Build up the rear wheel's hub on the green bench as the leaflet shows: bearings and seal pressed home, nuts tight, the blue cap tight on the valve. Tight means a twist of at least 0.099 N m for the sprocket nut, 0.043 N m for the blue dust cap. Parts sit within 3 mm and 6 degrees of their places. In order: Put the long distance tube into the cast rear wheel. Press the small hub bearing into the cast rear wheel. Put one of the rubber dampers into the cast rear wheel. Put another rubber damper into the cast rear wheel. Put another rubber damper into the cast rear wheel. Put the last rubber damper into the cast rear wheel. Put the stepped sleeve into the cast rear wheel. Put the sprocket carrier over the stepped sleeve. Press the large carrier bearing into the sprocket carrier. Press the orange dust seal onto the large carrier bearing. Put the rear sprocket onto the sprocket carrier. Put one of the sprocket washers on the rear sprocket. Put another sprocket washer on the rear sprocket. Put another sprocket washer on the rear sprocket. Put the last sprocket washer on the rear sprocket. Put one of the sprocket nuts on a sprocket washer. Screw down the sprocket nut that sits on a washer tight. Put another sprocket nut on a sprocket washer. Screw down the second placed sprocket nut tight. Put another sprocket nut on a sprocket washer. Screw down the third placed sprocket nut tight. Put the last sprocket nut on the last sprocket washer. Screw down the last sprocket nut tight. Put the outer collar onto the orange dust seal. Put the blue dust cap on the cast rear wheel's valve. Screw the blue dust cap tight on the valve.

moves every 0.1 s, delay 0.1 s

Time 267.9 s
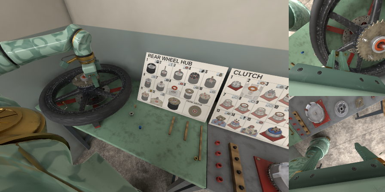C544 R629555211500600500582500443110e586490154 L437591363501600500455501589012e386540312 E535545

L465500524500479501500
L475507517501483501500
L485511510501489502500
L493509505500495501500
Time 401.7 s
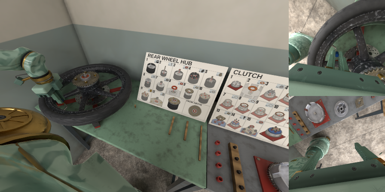C544 R629554211500600500582500443110e585490154 L396606346500600500496500600011e376521283 E535545

L501502499
hold
L500502500
hold
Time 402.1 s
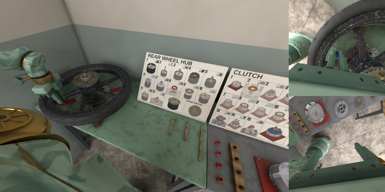C544 R629554211500600500582500443110e585490154 L396606346500600500496500600011e376521283 E535545

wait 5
L501501500
L501501499
L500501499
L499501499
hold
L498501500
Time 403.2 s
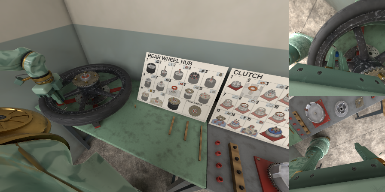C544 R629554211500600500582500443110e585490154 L396606346500600500496500600011e376521283 E535545

hold
L499502501
L500501501
L501501501
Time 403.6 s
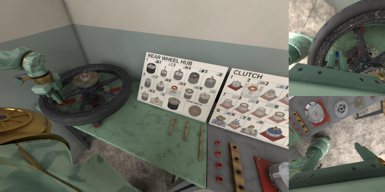C544 R629554211500600500582500443110e585490155 L396606347500600500496500600011e376521284 E535545

L502501501
hold
L502502500
L502501499
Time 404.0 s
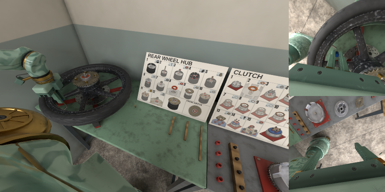C544 R629554211500600500582500443110e585490154 L396606347500600500496500600011e376521284 E535545

L502501497
hold
L499500500
L499501501
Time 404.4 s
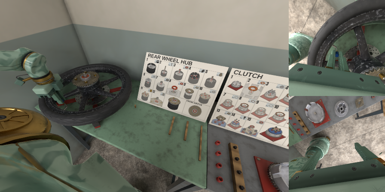C544 R629554211500600500582500443110e585490154 L397606346500600500496500600011e376521283 E535545

hold
L500501500
L500501500
L499502500
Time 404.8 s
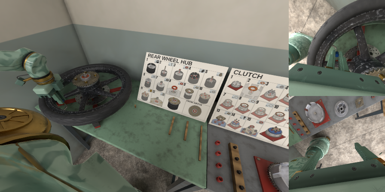C544 R629554211500600500582500443110e585490154 L397606346500600500496500600011e376521284 E535545

hold
L500501500
L500501500
L499501500
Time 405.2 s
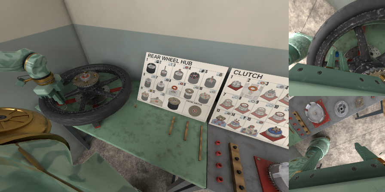C544 R629554211500600500582500443110e585490154 L397607346500600500496500600011e376521284 E535545

L499501500
L499502500
L500502500
L500503500
hold
L500502500
hold
L500501500
L500500500
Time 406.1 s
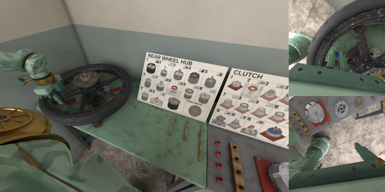C544 R629554211500600500582500443110e585490154 L397607346500600500496500600011e376521284 E535545

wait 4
L500501500
hold
hold
L500501501500523500500
L500501501500546500500
L500501501500554500500
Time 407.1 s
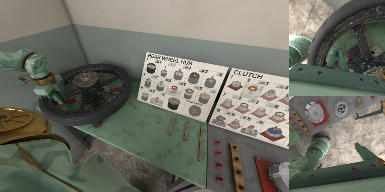C544 R629554211500600500582500443110e585490154 L397607346500600500510500600011e376521285 E535545

L500501501500554500500e501500502
L501502501500554500500
L501501501500554500500
L501502501500555500500
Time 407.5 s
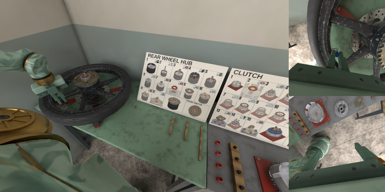C544 R629554211500600500582500443110e585490155 L397607347500600500579500561011e377519285 E535545

L502502501500555500500e500500502
L502502501500554500500
L502502501500554500500
L502502501500555500500
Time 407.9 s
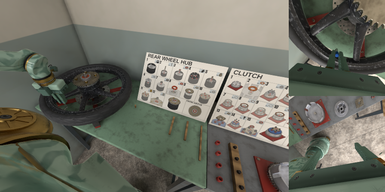C544 R629554212500600500582500443110e586490155 L397608347500600500599500484011e378518286 E535545

L502502500499555500500e501500501
L502502500499555500500
L503502500500555500500
L502502500500554499500
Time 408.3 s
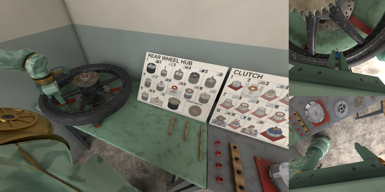C544 R629554211500600500582500443110e585490154 L397607346499600500554500416011e378517286 E535545

L502502499499555499500e500501502
L502502499499554500500
L502502499499554500500
L502502499499554500500e500500501
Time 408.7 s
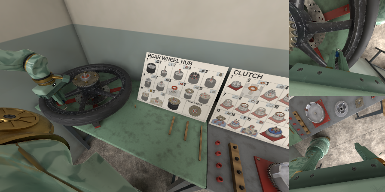C544 R629554211500600500582500443110e585490154 L397607346499600500476500403011e379516287 E535545

L502502499499552500500
L502501499499532499500
L502501499499511499500
hold
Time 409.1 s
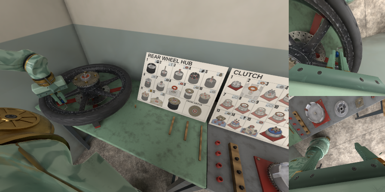C544 R629554211500600500582500443110e586490154 L397608346500600500420500440011e379515287 E535545

hold
L500500500500500500500
hold
hold
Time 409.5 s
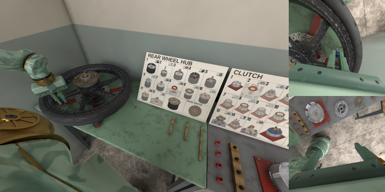C544 R629554211500600500582500443110e585490154 L397607346500600500419500441011e379515287 E535545

hold
L500500500500500500510
L500500500500500500507
L500500500500498500500
L500500500500480500500
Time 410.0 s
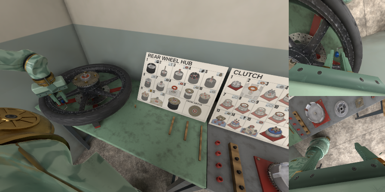C544 R629554211500600500582500443110e585490154 L397608346500600500419500441019e379515287 E535545

L500501500500457499500
L500501500500445499500e498503498
L500500500500441500500
L500500500500441500500
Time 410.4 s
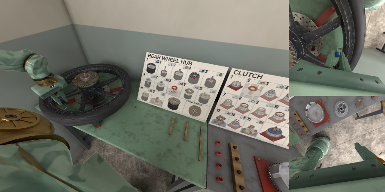C544 R629554211500600500582500443110e585490154 L397608346500600500461500408018e379516287 E535545

L500500499501441500500e498503497
L500500499501442500500
L500499500500442500500
L500499500500442500500
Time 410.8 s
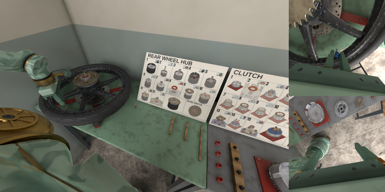C544 R629554211500600500582500443110e585490154 L397608346500600500548500413018e378517286 E535545

L501500500500441500500e498504499
L500500500500441500500
L500500500501442500500
L500500500501442500500e498504498
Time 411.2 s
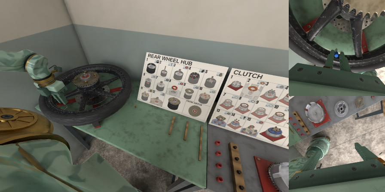C544 R629554211500600500582500443110e585490154 L397608346500600500599500483018e378518286 E535545

L500500500500442500500
L500500499500441500500
L500500499500442500500e498504498
L500499500500441500500
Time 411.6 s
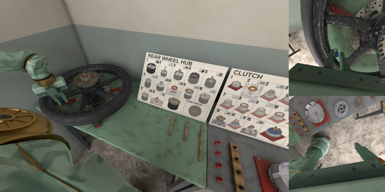C544 R629554211500600500582500443110e586490154 L398608346500600500575500566018e377519286 E535545

L500499500500441500500
L500500500500442500500e498504498
L500500500500442500500
L500500500500451500500
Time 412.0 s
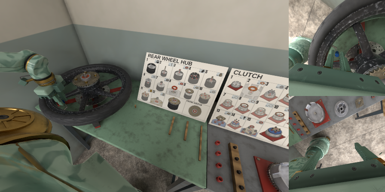C544 R629555211500600500582500443110e585490154 L398608346500600500495500600018e376521285 E535545

L500500499500464500489
L500500499500479500500
hold
hold
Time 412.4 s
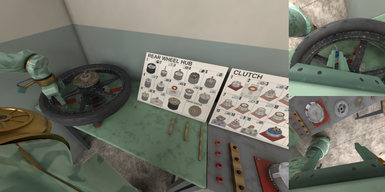C544 R629555211500600500582500443110e586490154 L397608346500600500442500581011e376521285 E535545

hold
hold
L500500499500524500500e500501499
L500500499500548500500
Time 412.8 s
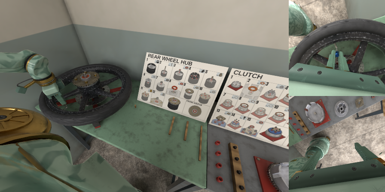C544 R629555211500600500582500443110e586490154 L398608346500600500445500584011e376521285 E535545

L500500499500555500500
L500500500500556500500e501497501
L500500500499556500500
L499500500500556500500
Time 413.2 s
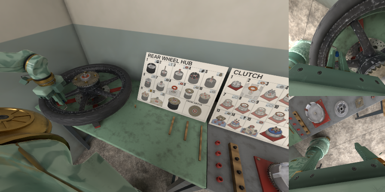C544 R629554211500600500582500443110e585490154 L398608346500600500526500597011e377520285 E535545

L500500500500557500500e501497501
L500500501500556501500
L500500501500556500500
L500500501500556500500e501499501
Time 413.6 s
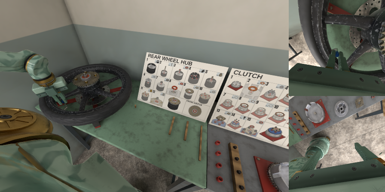C544 R629554211500600500582500443110e586490155 L398608346500600499590500543011e377519286 E535545

L500500501500556500500
L501500501500556500500
L501500501500557500500
L501500501500557499500e500500500
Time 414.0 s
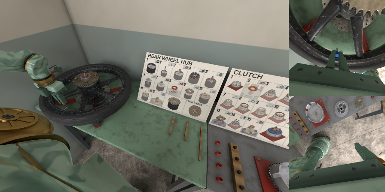C544 R629554211500600500582500443110e585490154 L397608346499600499592500460011e378517286 E535545

L501500501500556499500
L502500501500556500500
L502500501500556500500
L502500501500557499500e500500500
